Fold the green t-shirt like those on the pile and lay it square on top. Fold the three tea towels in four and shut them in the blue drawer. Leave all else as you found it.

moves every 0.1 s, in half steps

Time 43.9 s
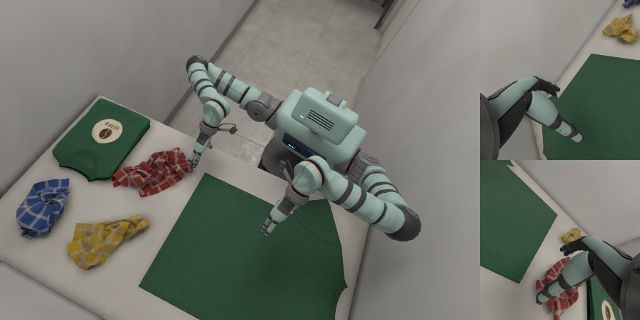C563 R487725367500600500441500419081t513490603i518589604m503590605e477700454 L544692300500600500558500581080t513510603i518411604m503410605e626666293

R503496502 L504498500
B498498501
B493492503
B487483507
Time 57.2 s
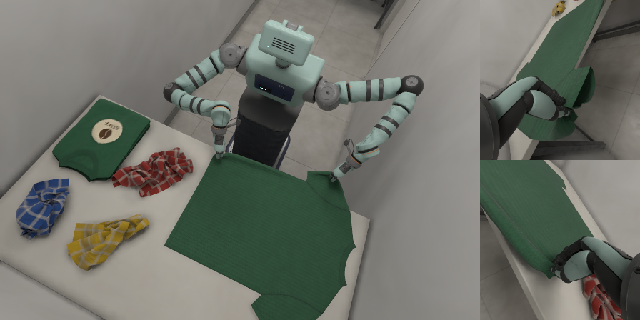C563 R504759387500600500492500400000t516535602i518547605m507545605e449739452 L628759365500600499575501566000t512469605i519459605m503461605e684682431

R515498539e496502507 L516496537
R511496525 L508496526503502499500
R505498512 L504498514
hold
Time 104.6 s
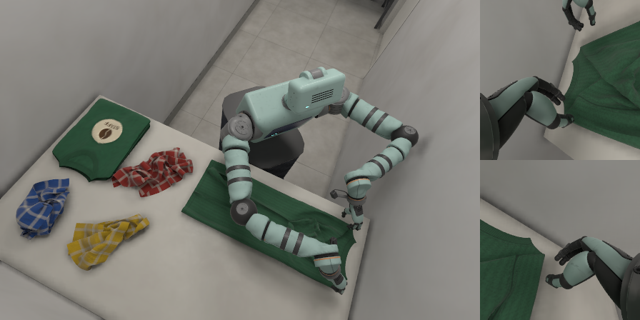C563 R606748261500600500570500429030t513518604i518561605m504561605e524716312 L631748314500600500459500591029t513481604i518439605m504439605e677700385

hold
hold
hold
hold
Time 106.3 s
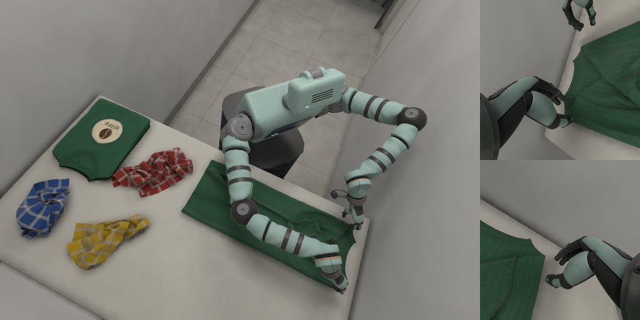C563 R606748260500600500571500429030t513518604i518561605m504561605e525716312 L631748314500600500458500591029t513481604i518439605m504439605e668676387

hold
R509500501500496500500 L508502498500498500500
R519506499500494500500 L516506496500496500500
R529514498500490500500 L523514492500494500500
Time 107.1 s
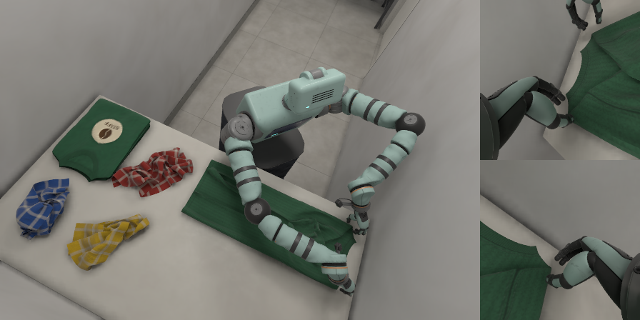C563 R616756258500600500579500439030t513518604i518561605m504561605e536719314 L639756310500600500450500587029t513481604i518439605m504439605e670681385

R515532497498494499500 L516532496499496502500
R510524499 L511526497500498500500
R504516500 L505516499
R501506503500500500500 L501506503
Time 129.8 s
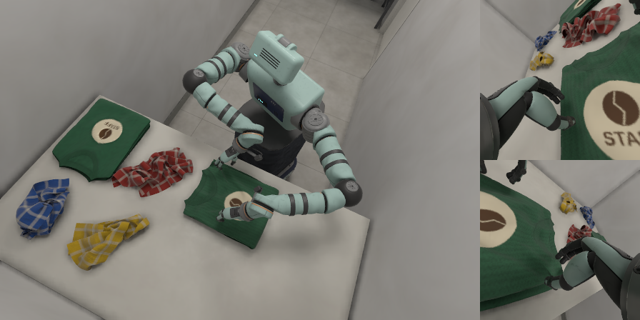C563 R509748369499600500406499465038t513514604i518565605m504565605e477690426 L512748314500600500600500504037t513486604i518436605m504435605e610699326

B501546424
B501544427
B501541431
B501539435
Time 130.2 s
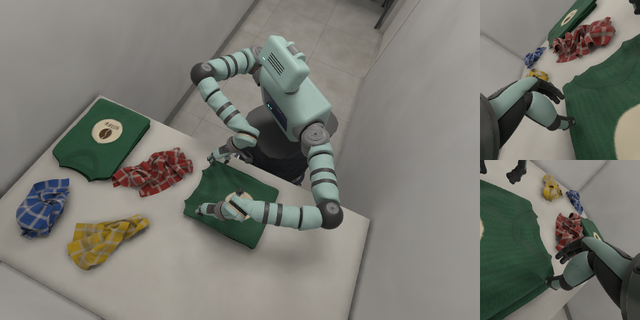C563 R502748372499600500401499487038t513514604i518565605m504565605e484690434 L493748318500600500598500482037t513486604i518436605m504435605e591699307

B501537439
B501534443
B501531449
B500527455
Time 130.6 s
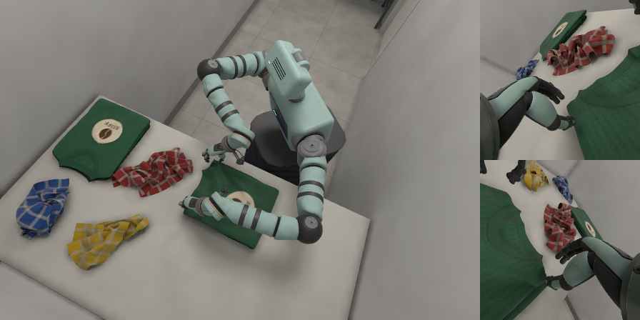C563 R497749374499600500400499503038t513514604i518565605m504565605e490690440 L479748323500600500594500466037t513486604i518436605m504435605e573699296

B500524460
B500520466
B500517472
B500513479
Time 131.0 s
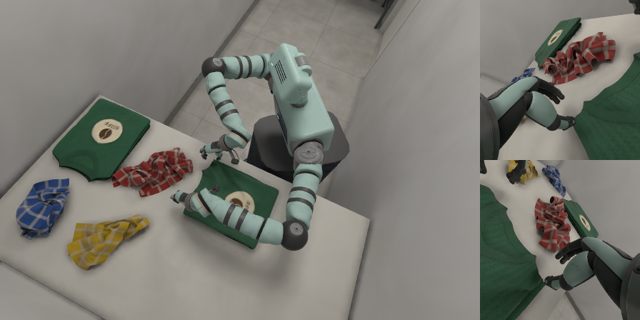C563 R495748377499600500401499513038t513514604i518565605m504565605e494690443 L471748328500600500590500457037t513486604i518436605m504435605e561699291

B500509486
B500504492
hold
hold
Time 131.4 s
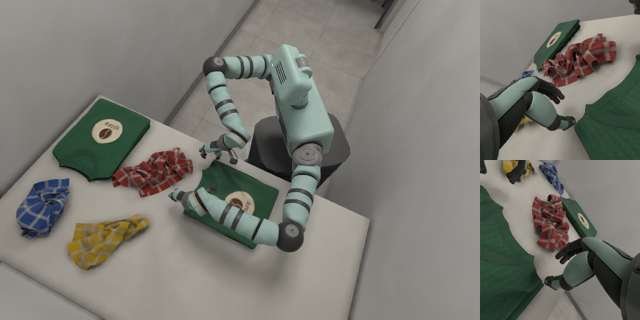C563 R494748378499600500401499515038t513514604i518565605m504565605e495690444 L470748329500600500589500455037t513486604i518436605m504435605e558699289

hold
hold
R506502497 L507502495
R509510496 L513508494500498500500
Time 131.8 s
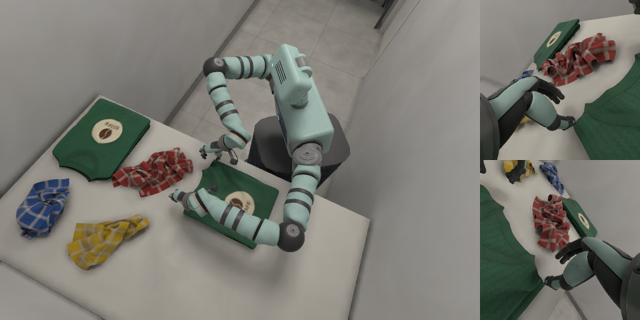C563 R495749377499600500401499515038t513514604i518565605m504565605e496690443 L470749328500600500589500455037t513486604i518436605m504435605e558699289

R512516495500498500500 L517516491
R513520494 L517522487500498500500
R513524494500498500500 L516524488500496500500
R510526494 L514526492
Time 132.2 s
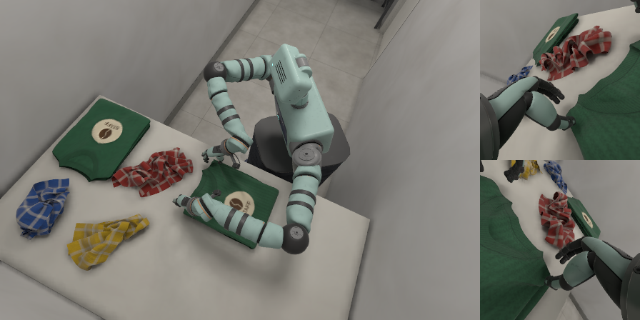C563 R497755375499600500401499514038t513514604i518565605m504565605e496693440 L474755325500600500590500457037t513486604i518436605m504435605e562700288

R506528497498498499500 L509528496500498500500
R504532500 L504530500
R502532504e494534499 L501532503
R501530503e495536497 L501530503
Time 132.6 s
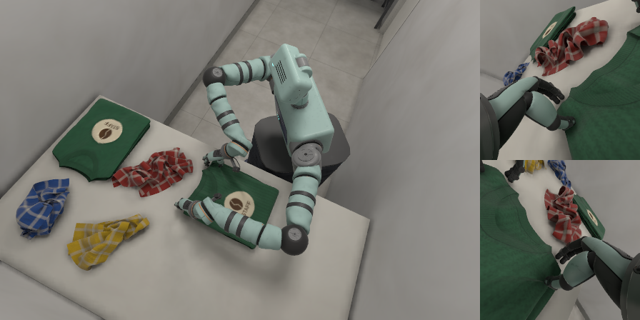C563 R497762375500600500401500513038t513514604i518565605m504565605e495698439 L474762325500600501591500458038t513486604i518436605m504435605e562703287

R501522503 L502522501
R502514504 L502514501
L502508504
R499506502
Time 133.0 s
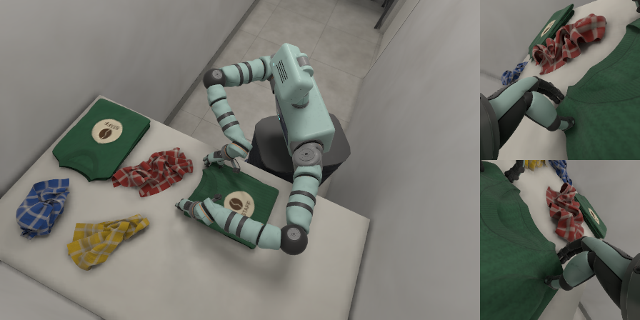C563 R498764375500600499401500513037t514515604i518565605m504565605e495701439 L475764325500600500591500458037t512486604i518436605m504435605e561704287

L500506500
Rt499499501 L500506500500498500500
Rt498499501 Lt501500501
hold
Rt499502500i500497500m500497500 Lt501497500i500502500m500502500
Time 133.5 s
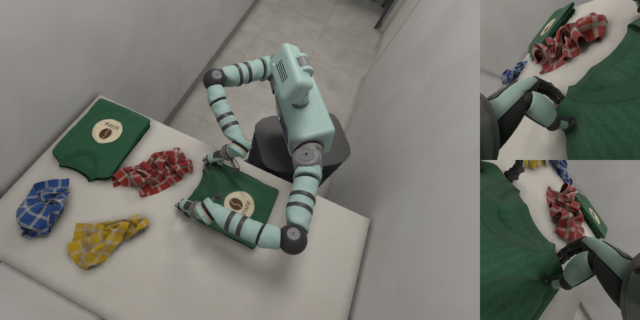C563 R498764375501600499401501513038t513514605i518565605m504565605e495701439 L474764325500600500591500459037t512486604i518436605m504435605e561704287

Rt499505500i500495500m500495500 Lt501495500i500505500m500504500
Rt500505500i500495500m500495500 Lm500504500
Ri500494500m500495500 Li500504500m500504500
Rt500505500i500494500m500494500 Lt501496500i500504500m500504500
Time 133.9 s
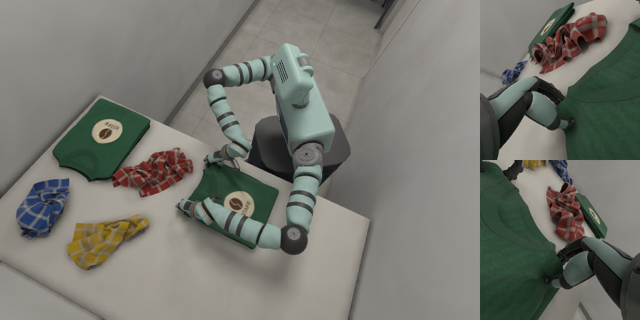C563 R498764375501600499401501513031t513516605i518560606m504559606e495701439 L475764325501600500591499459032t512484604i518440605m504440605e561704287

Ri500494500m500494500 Lt501495500i500504500m500504500
R499506502t500501500i500494500m500494500 Li500504500m500504500
Ri500494500m500494500 Lt501500500i500505500m500504500
Ri500494500m500494500 Li500505500m500504500
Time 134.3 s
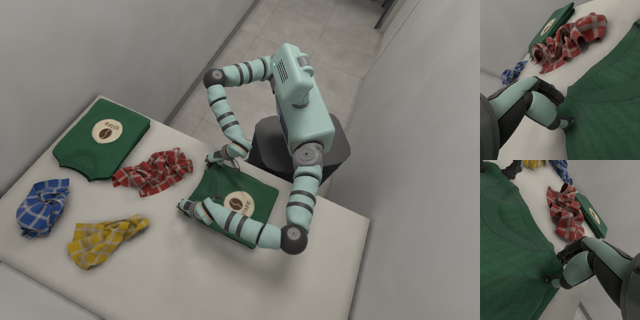C563 R498764375501600499401501513024t513516605i518553606m504553606e495701439 L475764325501600500591499459027t512485604i518445605m504444605e561704288

Ri500493500m500494500 Li500505500m500504500
Ri500493500m500494500 Li500505500m500504500
Ri500493499m500494499 Li500506500m500505500
Ri500492498m500494499 Li500506500m500505500
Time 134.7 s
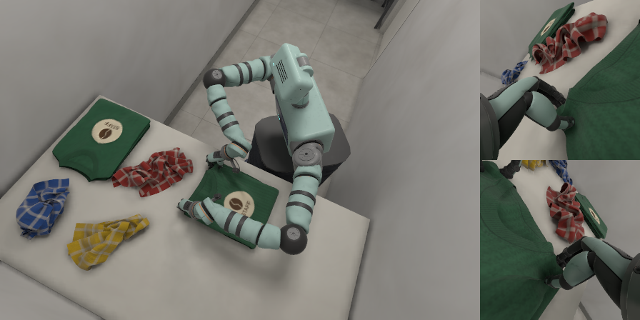C563 R498764375501600499401501513018t513515605i518546606m504546606e495701439 L474764325500600500591499459023t512486604i518450606m504449605e561704288

Ri500493498m500494499 Li500507499m500505500
Rm500494500 Li500507499m500505500
Rm500495500 Li500507499m500505500
Rt500513498i499496498m500497498 Lm500506500
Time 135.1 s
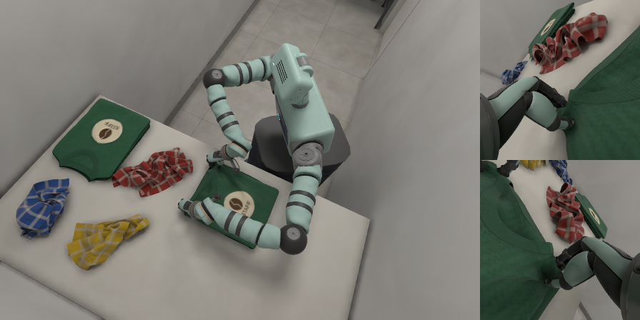C563 R498764375501600499401501513013t513515605i519541605m503540606e495701439 L474764325500600500591500459018t512486604i518456606m504454606e561704288

Rt501528493i498487494m501493495 Li500505498m500506499
Rt503540484i497480488m501489492 Lm500506499
Rt504538482i497479487m501489493 Lt501489499i499505498m500503498
Lt503475494i498512494m500506496
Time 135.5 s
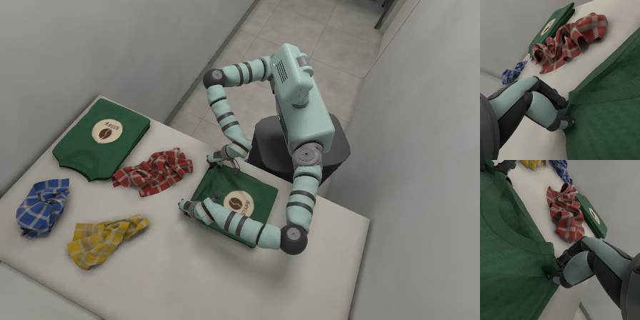C563 R498765375501600499401501513002t514523604i517537604m504537604e495701439 L475764325500600500591500459011t512485604i518461604m504460605e561704287

Rt504536482m501489493 Lt504462486i497520488m501509493
Rt504537481i497478485m501488493 Lt505462484i497520487m501510494
Rt504538481i496477485 Li497520487m502510495
hold
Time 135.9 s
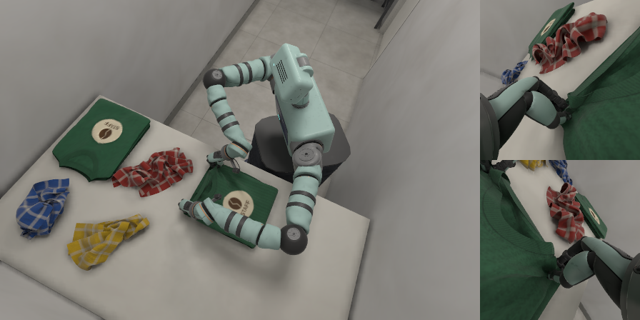C563 R498765375500600499401500513002t514523604i517537604m504537604e495701439 L475764325500600500591500459000t512476603i517464603m504462603e561704287

Lt505465483i496521486m501512494
R499504502502500501500t504539481 Lt505464483
Lt505464482
Lt505463482
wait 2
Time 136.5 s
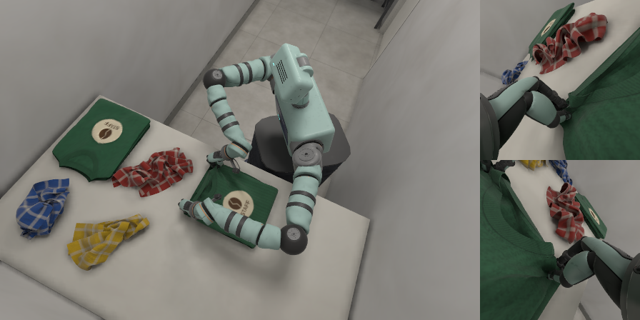C563 R498765375500600500401500513001t514523604i518537604m504537604e495701439 L475764325500600500591500459000t512476604i518464603m504463605e561704287

R501496503 L502496501
R502486501 L502488501
R502476501t504539480 L502476501m501512492
R504466500 L504466500
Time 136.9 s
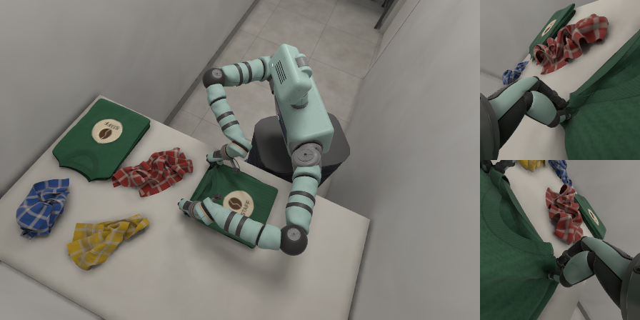C563 R497762375500600500401500513001t514524604i518537604m504537605e495699439 L474762324500600500591500459000t512475604i518464603m504463605e562703287

R506462501 L508462502
R505464503 L505462503
R503474502 L503472502
R503484502 L502484501
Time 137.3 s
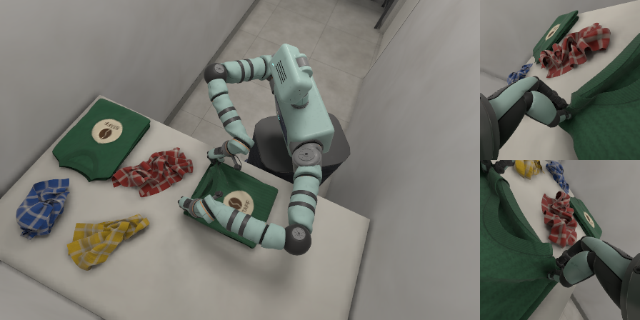C563 R498755374500600500401500513001t514524604i518537604m504537605e496693439 L475755324500600500591500459000t512475604i518464603m504463605e564700287

R502490501 L502490501
hold
hold
hold
Lt505464481
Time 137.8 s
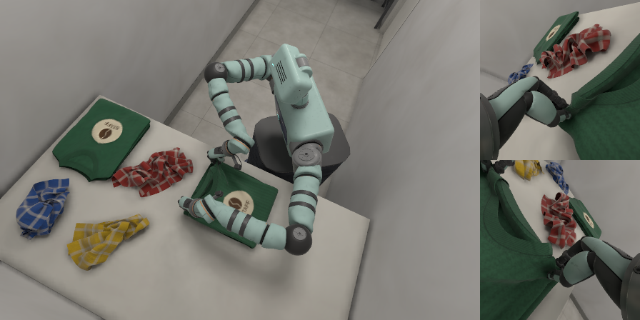C563 R498754374500600500401500513001t514524604i518538604m504537605e497692439 L475754324500600500591500459000t512475604i518463604m504463605e564700287

R501504503e495518501 L500504504
R501512503 L498512503
R498522503 L495520504
R497530505 L494526506
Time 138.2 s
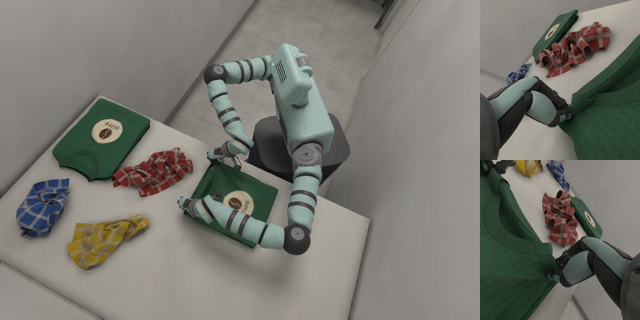C563 R498757374500600500401500513001t514524604i518538604m504537605e496696439 L475757324500600500591500459000t512475604i518463604m504463605e563701287

R497530505 L494524506
R498522503t504539480 L497518505
R501510503 L501508503
R501502503 L502502501
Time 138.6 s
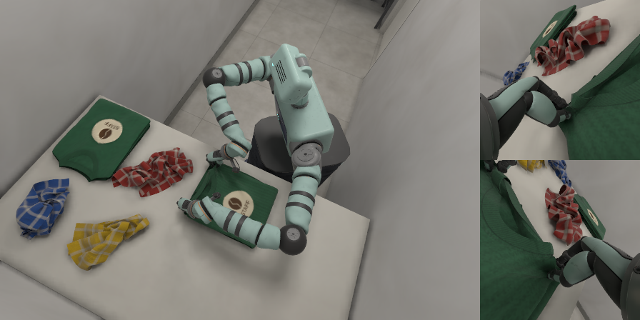C563 R497763375500600500401500513001t514524604i518538604m504537605e495699439 L473762325500600500591500459000t512475604i518463604m504463605e561703288

L501498503
hold
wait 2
Lt505465483i496520487m501511493
Lt503477491i499506496m500499497
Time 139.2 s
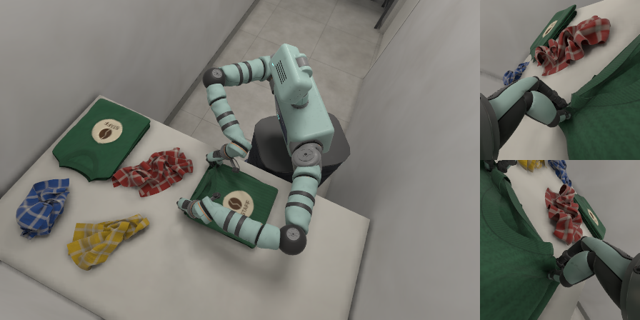C563 R497763375500600500401500513001t514524604i518538604m504537605e495699439 L473762325500600500591500459000t512475604i518463604m504463605e561703288

Lt501500500i501485502m500483501
Lt500514501i501470503m500475501
Lt500518501i499474500m500478500
Lt500515501i498481499m500484500
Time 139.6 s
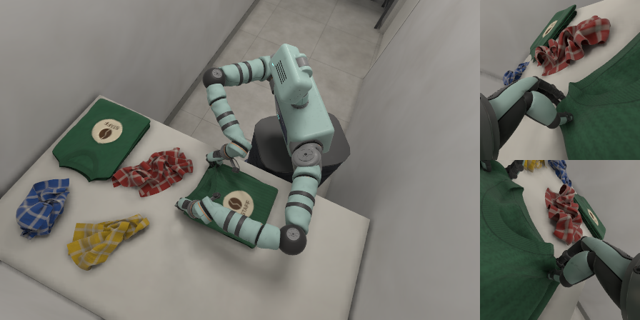C563 R497763375500600500401500513001t514524604i518538604m504537605e495699439 L473762325500600500591500459030t513483605i519439606m503441606e561703288

Lt500506500i498493499
Lt500501500i499498500m500497500
hold
Li500501500
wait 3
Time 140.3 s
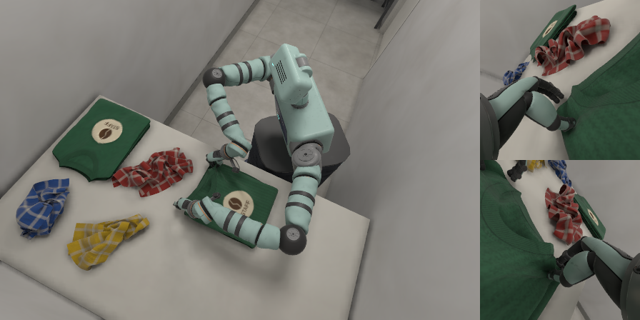C563 R497763375500600500401500513001t514524604i518538604m504537605e495699439 L473762325500600500591500459042t513488605i517433605m503434605e561703288

L501496503498500496500
L501494503497500494500
L501492503496500491500
L499490502494500490500
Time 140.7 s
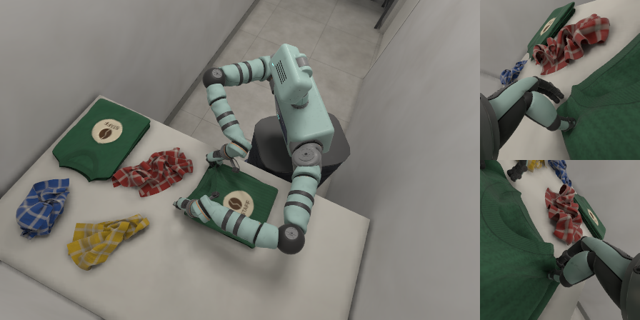C563 R497763375500600500401500513001t514524604i518538604m504537605e495699439 L473762325505600498591495459042t513488605i517433605m503434605e559703288

L499490502494500490500
L500492504496500491500
L498490503494500490500
L499490502494500490500
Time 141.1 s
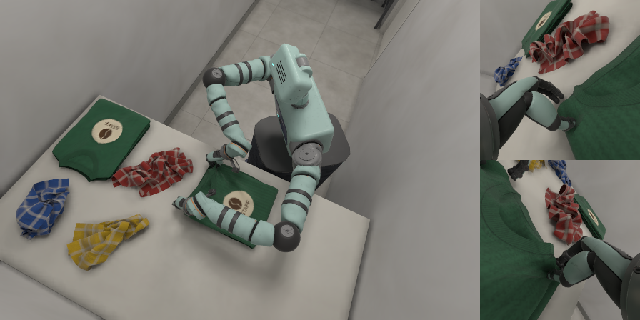C563 R497763375500600500401500513001t514524604i518538604m504537605e495699439 L473760325512599494590486459042t513488605i517433605m503434605e555702290

L500492504494500490500
L500492504494500490500
L499492502497500494500
L501494503499500495500
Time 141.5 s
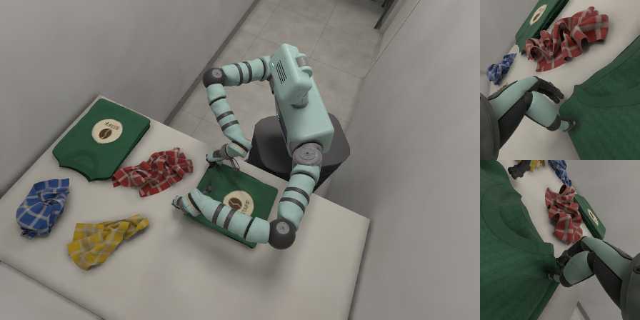C563 R497763375500600500401500513001t514524604i518538604m504537605e495699439 L473759325519598491589479460042t513488605i517433605m503434605e552701291

hold
hold
L504502500
L505508499
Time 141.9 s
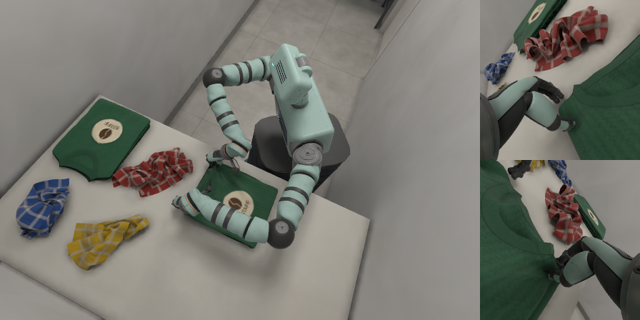C563 R497763375500600500401500513001t514524604i518538604m504537605e495699439 L473759325521597491589477460042t513488605i517433605m503434605e552702292

L507514500
L507518500
L507518500
L506518501e497504501
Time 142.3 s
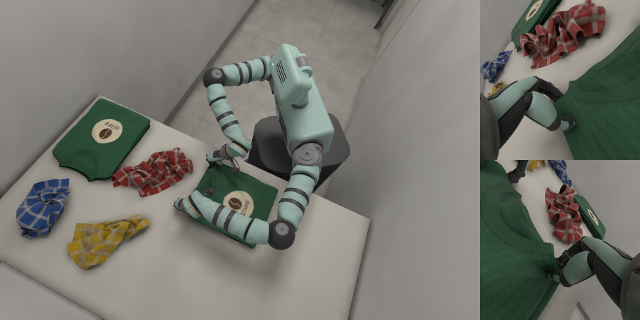C563 R497763375500600500401500513001t514524604i518538604m504537605e495699439 L474764324521597491589477460042t513488605i517433605m503434605e552703291

L504514500
L504512500
hold
hold
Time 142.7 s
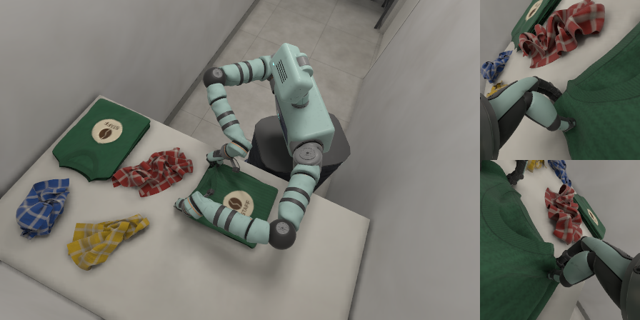C563 R497763375500600500401500513001t514524604i518538604m504537605e495699439 L474765325519598491589479460041t512488605i517434605m503434605e553703291

Li501499501
Lt500499500i501500501m500500501
Lt500495500i501504501m500504501
Li500505500m500505500
Lt500495500m500505500
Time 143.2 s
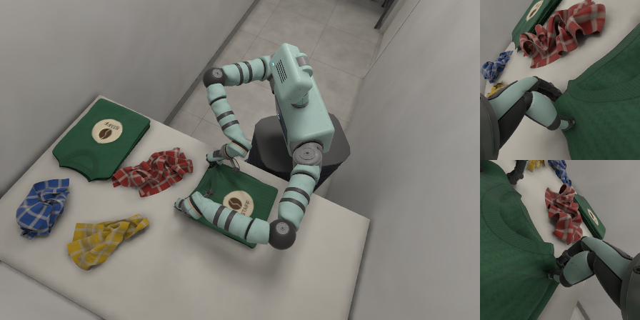C563 R497763375500600500401500513001t514524604i518538604m504537605e495700439 L474765325519598492589479460036t512486605i518437605m504438605e553703291

Lt500495500i500505500m500506500
Lm500505500
Lt500495500i500503501m500505500
Lt500494500i500504501m500506500
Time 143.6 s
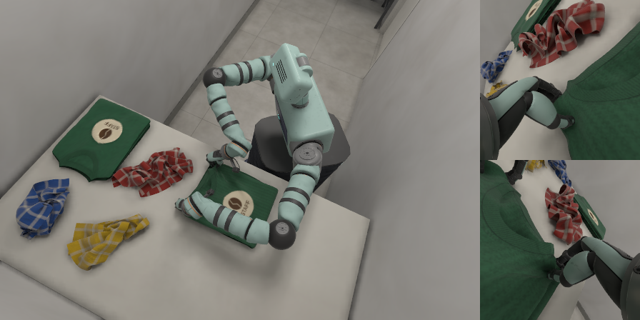C563 R497763375500600500401500513001t514524604i518538604m504537605e495699439 L474765324520598491589479460029t512484605i518441605m504444605e553703291

Lt500494500
Lt501493500i500505500m500506500
Lt501492500i500505500m500506500
Lt501496499i500505500m500506499
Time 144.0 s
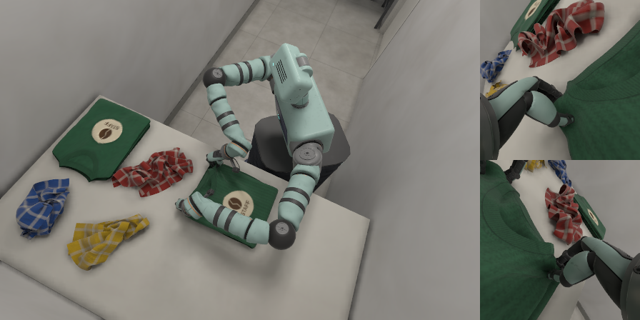C563 R497763375500600500401500513001t514524604i518538604m504537605e495699439 L474765324520598491589478460021t512482606i517447605m503449606e552703291

Li500505500m500507499
Lt500497499i500505500m500506499
Li500505500m500506499
Li500505500m500506500
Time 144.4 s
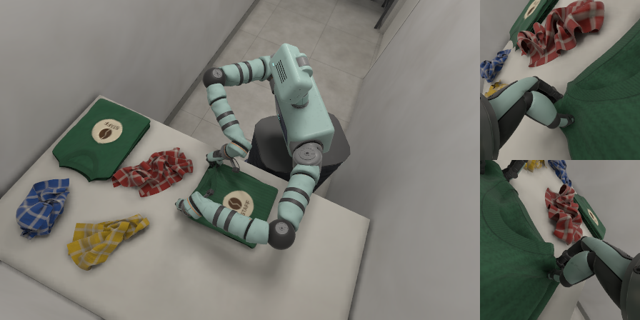C563 R497763375500600500401500513001t514524604i518538604m504537605e495699439 L474765324521597491589477460016t513483605i517452605m503455605e552703291

Li500505500
Li500506500m500506500
Li500506499
Li500506499
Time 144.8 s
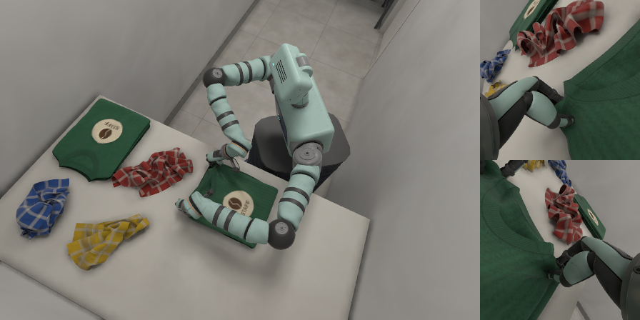C563 R497763375500600500401500513001t514524604i518538604m504537605e495699439 L474765324521597491589477460012t512483605i518457606m503459607e552703291

Lt501485497i499507497m501505497
Lt503470491i498515493m501510494
Lt505458482i497522487m502514491
Lt506457480i498521487m501513492
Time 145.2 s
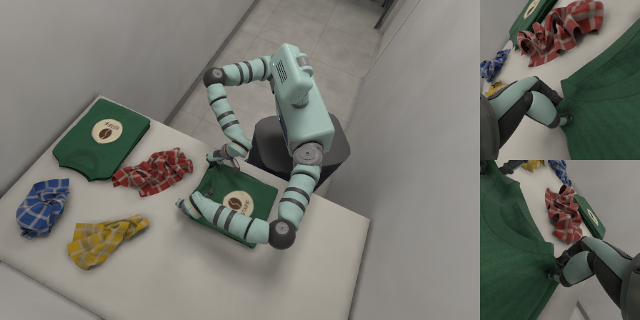C563 R497763375500600500401500513001t514524604i518538604m504537605e495699439 L475765324521597491589477460003t512479604i518463604m504463605e552703291

hold
Lt506459480i497521486
hold
Lt506459480i497522486
hold
R502496501 L502504501
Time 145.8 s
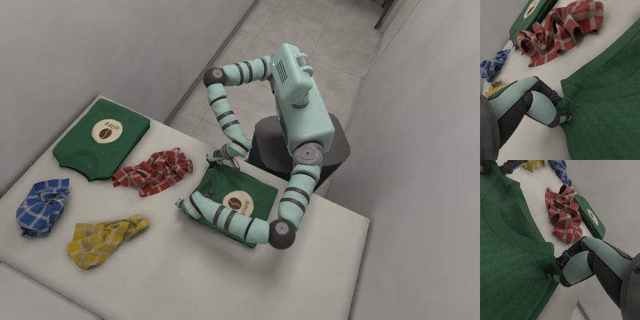C563 R497763375500600500401500513001t514524604i518538604m504537605e495699439 L475765324521597491589477460002t512478604i517462604m504463605e552703291

R502492501 L502496501502500504500t506459479i496523485
R502486501 L502488501503500506500
R503480502 L504480500504500509500t506459479
R506476501 L506470501504500509500
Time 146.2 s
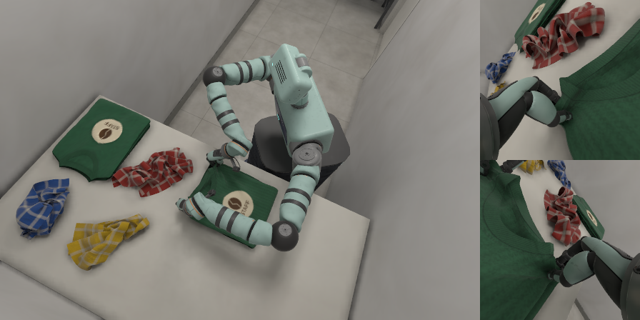C563 R498760375500600500401500513001t514524604i518538604m504537605e496697439 L475763324516598493590482459001t512476604i518463604m504463605e555702290

R506474501 L506466501504500509500
R504476500 L505466503506500510500
R504476500e499498502 L504468500506500510500
R504478500 L504470500504500509500
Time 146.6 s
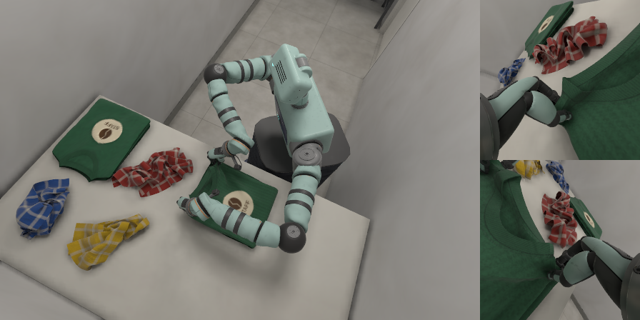C563 R498755374500600500401500513001t514524604i518538604m504537605e496694439 L475756324509600496591490459001t512476604i518463604m504463605e559700289

R503484502 L503476502503500506500
R503488502 L502484501500500504500
L501492503
R501496503
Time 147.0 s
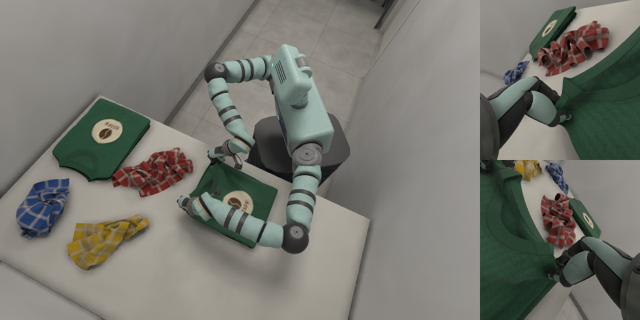C563 R499753374500600500401500513001t514524604i518538604m504537605e497693439 L475753324506600497591493459001t512476604i518463604m504463605e561699288

hold
hold
hold
L503496502
hold
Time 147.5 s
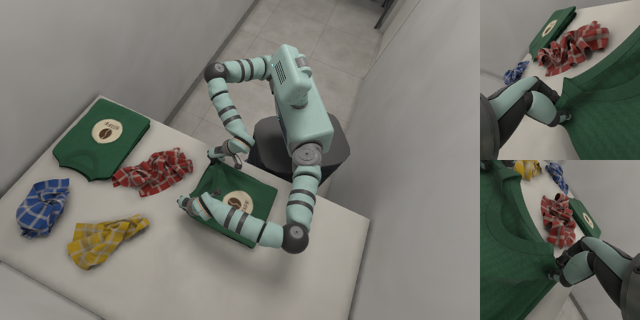C563 R499753374500600500401500513001t514524604i518538604m504537605e497693439 L476753324506600497591493459001t512476604i518463604m504463605e561699288

hold
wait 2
R510480499 L506480501502500501500
R516462496500498500500e516464493 L513462498
R522446494500496500500e525442493 L516444496501498503500
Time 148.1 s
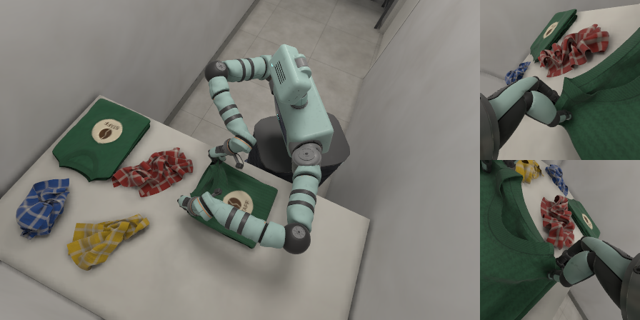C563 R500750373500600500401500513001t514524604i518538604m504537605e498688438 L477750323506600498591494459001t512476604i518463604m504463605e563698288

R525436493e533432496 L519434495501498505500
R524430495500498500500 L522432494
R521430496500496500500 L521430496501498503500
R517432498 L521432496502498504500
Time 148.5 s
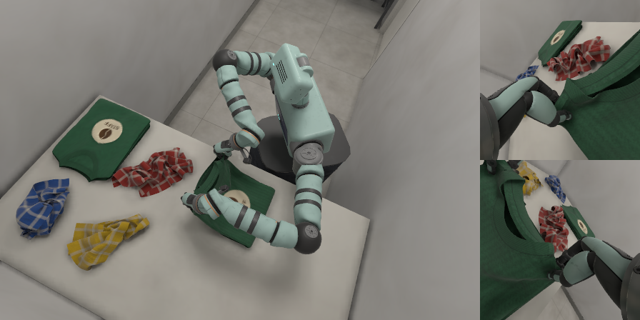C563 R505735372500600500401500510001t514524604i518538604m504537605e505675438 L481736322503600499592497460001t512476604i518463604m504463605e569693287

R513430498500498500500 L521428496502498504500
R511430502500496500500 L521428496501496503500
R507430504500494500500e508480514 L523430497501496503500
R505430507500492500500 L523430500502494501500
